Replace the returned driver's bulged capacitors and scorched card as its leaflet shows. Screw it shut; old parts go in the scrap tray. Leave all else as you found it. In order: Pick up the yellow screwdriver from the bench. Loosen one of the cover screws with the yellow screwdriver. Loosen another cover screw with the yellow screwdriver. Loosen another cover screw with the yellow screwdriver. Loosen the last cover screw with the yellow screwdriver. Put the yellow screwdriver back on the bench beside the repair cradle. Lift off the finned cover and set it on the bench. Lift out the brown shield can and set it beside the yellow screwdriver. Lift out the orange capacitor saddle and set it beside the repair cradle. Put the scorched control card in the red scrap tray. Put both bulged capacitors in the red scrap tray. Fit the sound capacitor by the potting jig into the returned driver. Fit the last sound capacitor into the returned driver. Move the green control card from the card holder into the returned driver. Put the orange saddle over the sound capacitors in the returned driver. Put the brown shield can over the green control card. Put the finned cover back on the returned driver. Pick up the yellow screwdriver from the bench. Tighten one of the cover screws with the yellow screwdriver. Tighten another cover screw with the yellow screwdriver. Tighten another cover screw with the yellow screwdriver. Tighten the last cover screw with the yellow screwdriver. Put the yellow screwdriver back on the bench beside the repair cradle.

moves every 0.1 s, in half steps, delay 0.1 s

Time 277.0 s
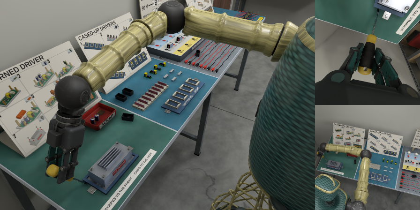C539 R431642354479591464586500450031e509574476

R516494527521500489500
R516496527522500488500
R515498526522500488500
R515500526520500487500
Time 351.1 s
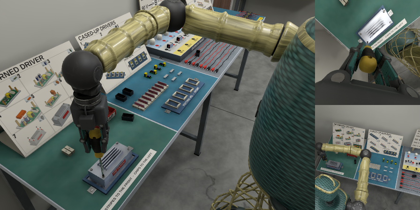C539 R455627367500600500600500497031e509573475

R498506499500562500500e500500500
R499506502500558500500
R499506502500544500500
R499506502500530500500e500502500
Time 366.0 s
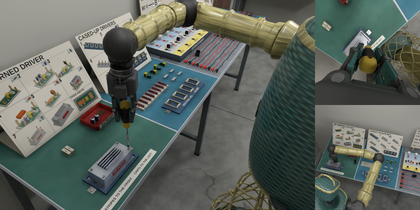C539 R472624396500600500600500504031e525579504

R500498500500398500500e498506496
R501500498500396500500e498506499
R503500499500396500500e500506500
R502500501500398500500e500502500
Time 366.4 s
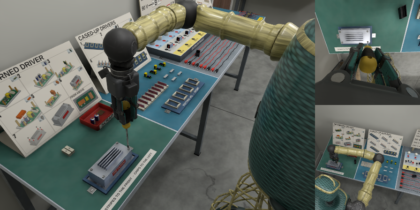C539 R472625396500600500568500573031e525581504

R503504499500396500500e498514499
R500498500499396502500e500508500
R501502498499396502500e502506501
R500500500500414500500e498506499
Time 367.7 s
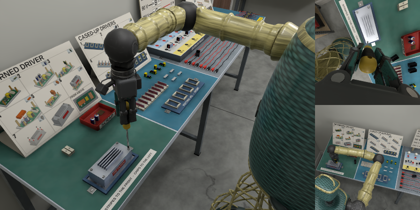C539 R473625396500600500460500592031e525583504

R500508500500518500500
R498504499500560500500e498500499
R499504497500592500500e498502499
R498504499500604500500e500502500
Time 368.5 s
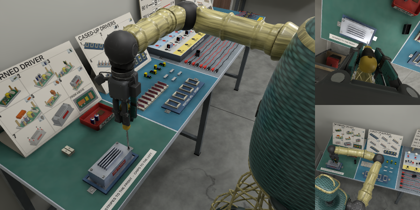C539 R473626396500600500552500585031e525582504

R500504500500604500500e502500504
R500504500498604499500e502502501
R498504499500604500500e500498500
R499504502500606500500e502498504
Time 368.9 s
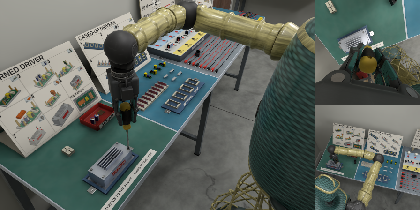C539 R473626396500600500597500525031e525581504

R500504500500606500500e502498504
R500504500500604500500e502494501
R500504500500604500500e500496500
R499504502500604500500e502494501
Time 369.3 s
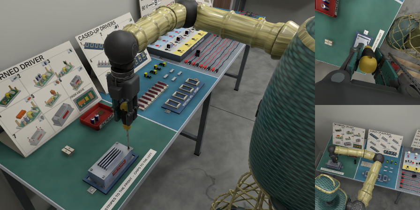C539 R473626396500600500586500449031e526580504

R499504502500604500500e502492501
R502504501501602498500e500498500
R500504500500602500500e500496500
R500504500500604500500e502492501
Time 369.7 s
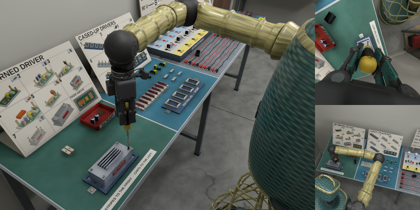C539 R472626396500600500526500403031e526578504

R500504500500604500500e502490501
R500504500500604500500e502494504
R500504500500604500500e502496504
R501504498500604500500e502492501
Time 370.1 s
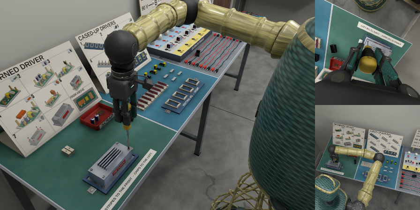C539 R473626397500600500451500413031e526576505

R501504498500604500500e502492501
R498502499500594500500e500496500
R498494499500558500500
R500488500499510502500
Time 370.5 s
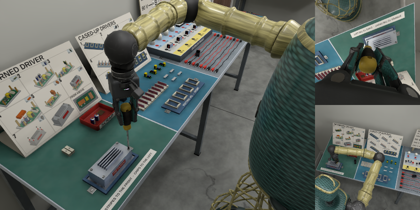C539 R473626396501600501405501469031e526575504

R500488500499454502500e504496505
R500494500499416502500e500508500
R500500500500398500500e498512499
R500500500500396500500e498510499
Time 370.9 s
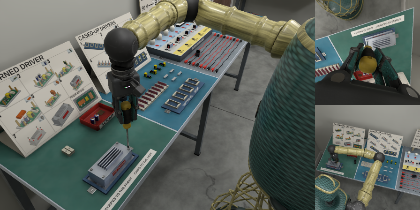C539 R473625396500600500415500447031e526575505

R500498500500398500500e498512499
R498498499500396500500e498508499
R498500499500396500500e498508499
R498500499500396500500e498510499
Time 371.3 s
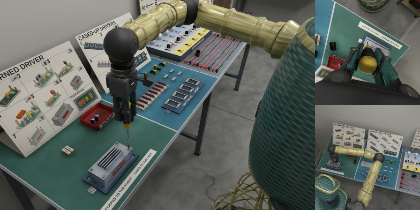C539 R473625397500600500476500403031e526577505

R501500498500396500500e498512499
R501500498499396502500e498508496
R498498499499396502500e500504500
R500498500500396500500e498506499
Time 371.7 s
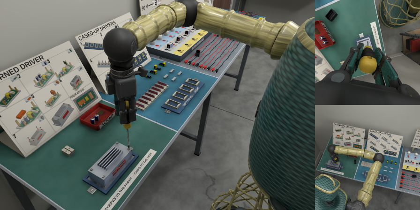C539 R472625396500600500550500414031e526579504

R501500498500396500500e498510499
R501500498499396502500e500508500
R501502498499396502500e500510500
R500498500500396500500e498504496
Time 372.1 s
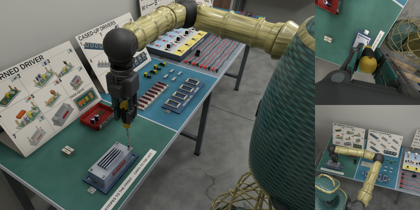C539 R472625396500600500597500474031e526581504

R501500498502396501500e498506499
R501500498500396500500
R501498498499396502500e500504500
R503502499499398502500e500516500
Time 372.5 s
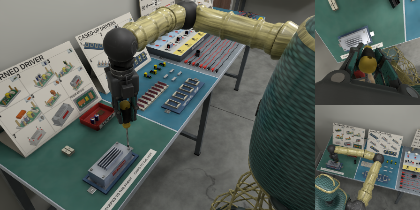C539 R472624396500600500587500549031e525581504

R500500500500396500500e498512499
R500498500500396500500e498502499
R501500498500396500500e499504502
R500498500499398502500e499502502
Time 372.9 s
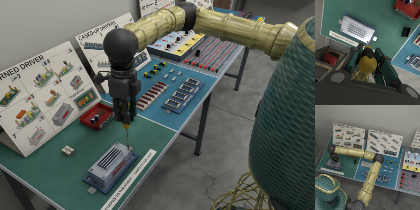C539 R473625396500600500528500596031e525583504

R500500500500400500500e499502502
R500500500500430500500
R500500500500472500500
R500498500
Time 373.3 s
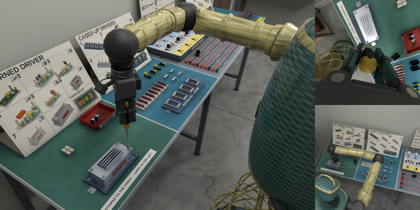C539 R473625396500600500463500593031e525584504

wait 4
R501500498
hold
hold
R503500499
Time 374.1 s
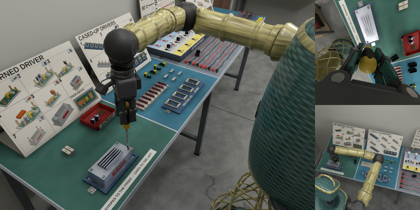C539 R473625396500600500460500592031e525583504

R504502498
R504506498e502474501
R501510498500506500500e504466505
R500506500500542500500e504474505
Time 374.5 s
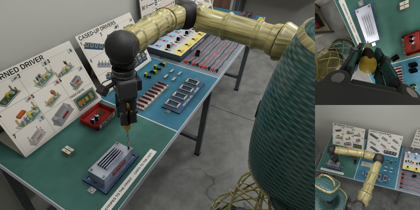C539 R473626396500600500461500592031e525581504

R501502498500582500500e502486501
R498502499500600500500e500496500
R497502498501604498500
R497502498499604497500e500492500
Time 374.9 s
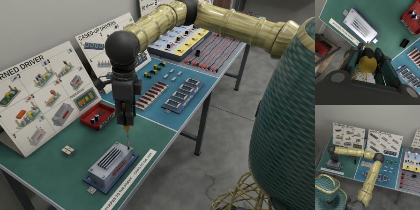C539 R473626396500600500519500598031e526578504

R499502497500602500500e500500500
R498502499500602500500e499496497
R497502501500604500500e502490501
R497502501500604500500e502492501
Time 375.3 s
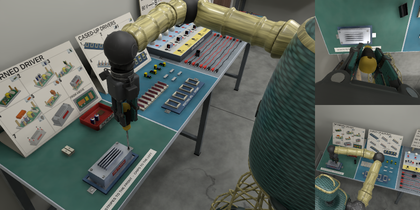C539 R473626396500600500582500557031e526575504

R499502502500604500500e502492501
R499502502500604500500e502492501
R499502502500604500500e503486502
R500502500501604498500e499490497
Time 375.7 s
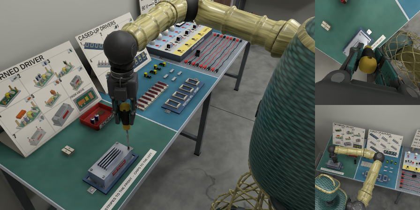C539 R472626396500600500599500483031e526573504

R500502500501602498500e502490501
R502502501500602500500e503486502
R502502501500604500500e503486502
R502502501501606498500e499490497
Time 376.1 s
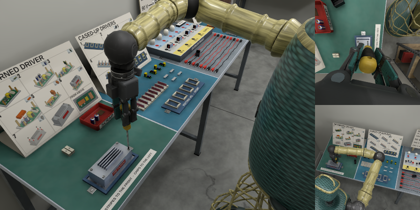C539 R472626396499600500559500419031e527570504

R500502500499604497500e499492497
R500502500498604499500e503488502
R501502498500604500500e501486498
R501502498500604500500e503486502
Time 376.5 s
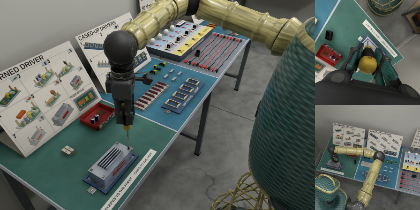C539 R472626396500600500486500401031e527567504

R501502498498604499500e503486499
R501502498498604499500e505484503
R500502500500604500500e503484499
R500502500500602500500e503484499
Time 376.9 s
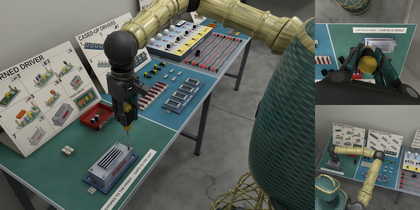C539 R473627396501600500421500439031e527564504

R501496498500574500500
R501488498e501490498
R500486500500476500500e500502500
R499492502499428502500e499512502
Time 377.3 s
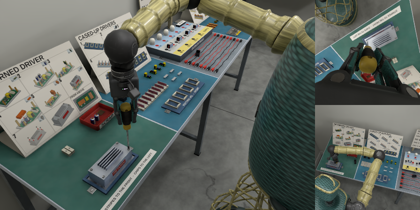C539 R473625396500600500403500475031e528561504

R497498501499402502500e500516504
R498500499500398500500e496520500
R500500500502398501500e497518501
R500498500502398501500e497518501
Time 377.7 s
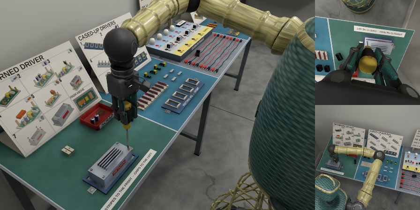C539 R473625396500600500443500418031e527564504

R500498500500396500500e497518501
R498500499500396500500e497516501
R498500499500396500500e497518501
R499500497500398500500
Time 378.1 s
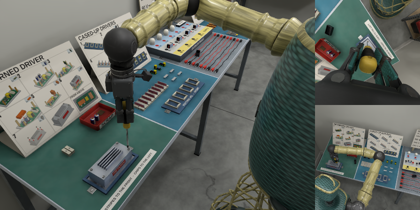C539 R472625396500600500517500401031e527568504

R499500497500398500500e499512502
R501500498499396502500e499520502
R500500500499398502500e501514503
R500500500500396500500e498508499
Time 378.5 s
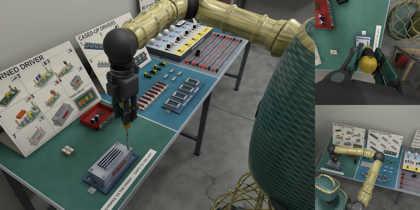C539 R472625396500600500580500440031e526571504

R501498498500394500500e497514498
R499500497500396500500e497514498
R501500498499396502500e498514499
R501500498499398502500e498514499
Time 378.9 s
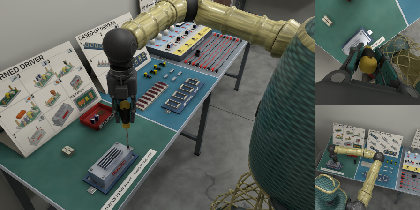C539 R472625396500600500599500514031e526574504

R501498498500398500500e498508499
R501500498502398501500e498508499
R501500498499396502500e500508500
R502500501500396500500e501510503
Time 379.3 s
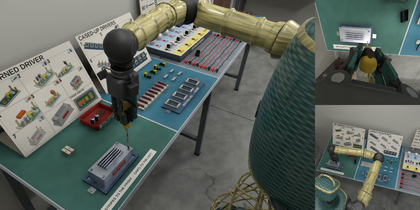C539 R472625396500600500561500579031e526576504

R502500501500396500500e501510503
R501500498500396500500e501510503
R501502498500396500500e500508500
R500500500500416500500e500504500
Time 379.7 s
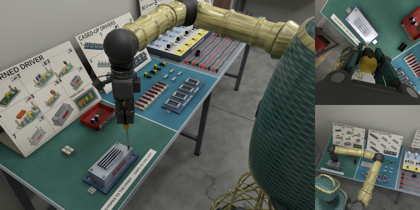C539 R473625396500600500488500599031e525578504

R500498500500456500500
hold
hold
R500500500500500500500
hold
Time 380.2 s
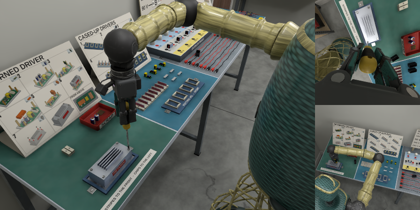C539 R473625396500600500460500592031e525578504

R502500501
R502504501
R500508500
R500510500
R500508500500520500500e500508500
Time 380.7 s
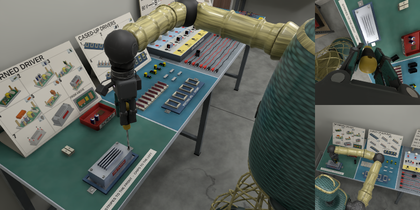C539 R473626396500600500460500592031e526579504

R500504500500560500500e500504500
R500506500500590500500e500500500
R499506497500602500500e500494500
R501506498501604498500e498496496
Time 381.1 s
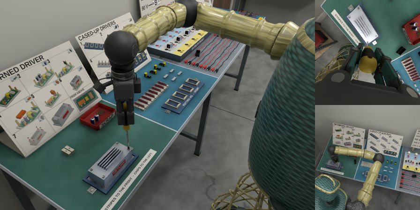C539 R473627396500600500497500600031e526579504

R499504497501604498500e501498503
R498504499500604500500e500498500
R498504499500606500500e500496500
R500504500500606500500e502492501
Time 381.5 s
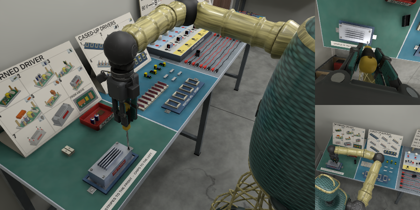C539 R472627396500600501568499574031e525578504

R498504499498606499500e502492501
R498504499500604500500e502496504
R500506500500606500500e502492501
R500504500500606500500e502494501
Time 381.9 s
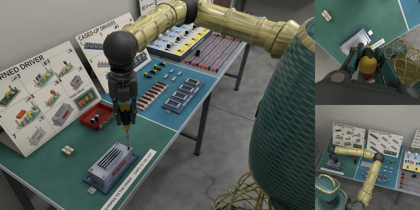C539 R472627396501600500600499506031e526576504

R499504502500604500500e502494501
R499504502500604500500e502492501
R500504500500604500500e502492501
R500504500500604500500e502492501
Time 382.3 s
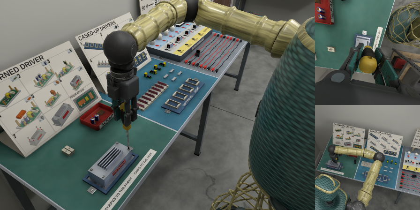C539 R472627396500600500575500434031e526574504

R500504500500604500500e502490501
R500504500500606500500e503486502
R500504500500604500500e503486502
R500504500500604500500e502492501
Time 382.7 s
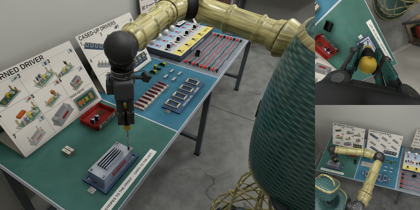C539 R472627396500600500507500400031e526571504

R501504498500604500500e502490501
R501504498500604500500e502490501
R501504498500604500500e503486502
R500504500498606499500e503488502
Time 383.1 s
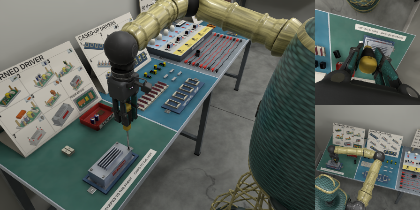C539 R473627396500600501436501423031e527568504

R500502500498596499500e503488502
R500496500500556500500
R500490500500510500500
R500488500499456502500e500504500
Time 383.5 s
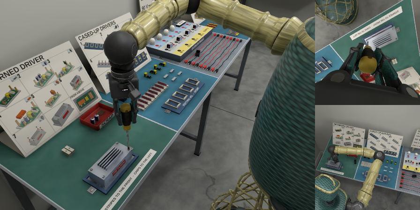C539 R473627396501600500403501476031e527565504

R500494500499416502500e499516502
R500500500500400500500e499514502
R498500499500398500500e497514498
R498498499500398500500e497518501
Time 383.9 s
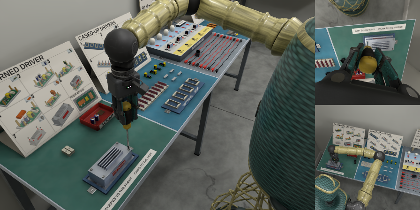C539 R473625396500600500427500431031e527567504

R500498500500398500500e497518501
R500500500500396500500e497514498
R498502499501398503500e498512499
R499500497499396502500e498512499
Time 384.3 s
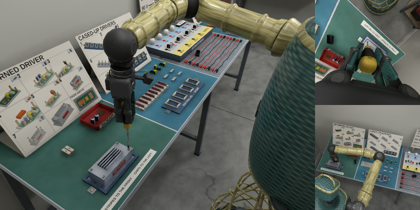C539 R472625396501600500495500400031e526571504

R501498498500396500500e498510499
R500498500500396500500e498510499
R498500499500398500500e497514498
R499500497500396500500e497512498
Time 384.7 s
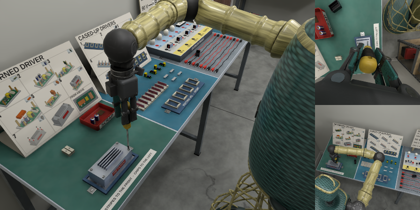C539 R472625396500600500566500425031e526573504

R501500498499396502500e498512499
R501500498499396502500e500508500
R500498500500398500500e501508503
R501500498500396500500e498510499
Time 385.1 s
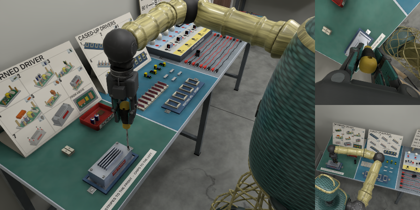C539 R472625396500600500600500493031e526576504

R501500498499396502500e500506500
R501500498499396502500e500508500
R500498500500396500500e498510499
R502500501500398500500e498512499
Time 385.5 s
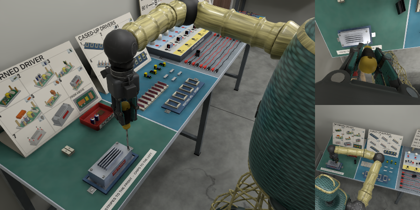C539 R472625396500600500576500565031e526577504

R503502499500396500500e501510503
R503502499499396502500e500510500
R500500500499396502500e500510500
R500498500500398500500e500504500
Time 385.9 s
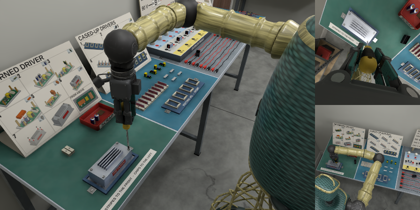C539 R473626396500600500510500600031e526580504

R500500500500432500500
R501500498500472500500
hold
hold
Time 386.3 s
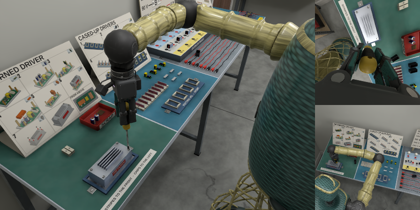C539 R473626396500600500460500592031e526580504

R500502500
R502504501
R502506501
R502508501500506500500e500510500
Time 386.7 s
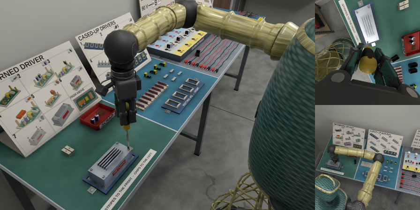C539 R473626396500600500460500592031e526580504

R501508498500542500500e500508500
R501508498500582500500e500504500
R499506497501600498500e498498496
R498506499501604498500e498496499
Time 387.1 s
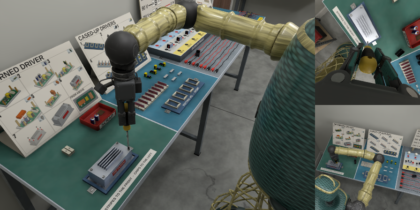C539 R473627396500600500490500599031e526581504

R498506499501606498500e500496500
R500506500500606500500e500496500
R501506498500600500500e500500500
R498506499500584500500
